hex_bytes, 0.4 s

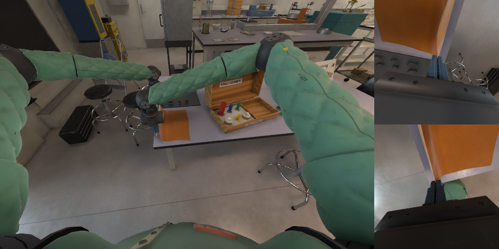R -169 527 457, 3 100 1, 99 -3 9, 2. L -195 527 712, 3 100 1, -99 3 -10, 2. Base. Head 0 46. Camera 620, 0 72 69, 100 0 0

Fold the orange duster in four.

8179867CA9BD7EA7FEFFF7EC6737C964B81E800FFF7FF802804800800
